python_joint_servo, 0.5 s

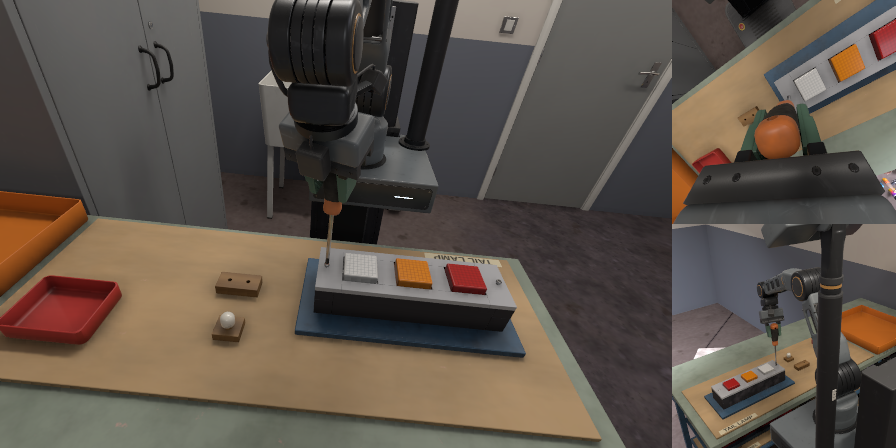R joints 7 26 90 4 86 -168, 477 -41 241, -35 12 -93, 35 94 -2, 32. Torso joints 559. Base. Camera 880 -28 461, -81 0 -58, -7 99 8
arm.servo_j([0.129, 0.450, 1.570, 0.070, 1.494, -2.930])
arm.gripper.move(0.032)
torso.move(0.559)
base.move(0.000, 0.000, 0.000)

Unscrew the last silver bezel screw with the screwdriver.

arm.servo_j([0.208, 0.386, 1.655, 0.232, 1.412, -2.515])
arm.gripper.move(0.001)
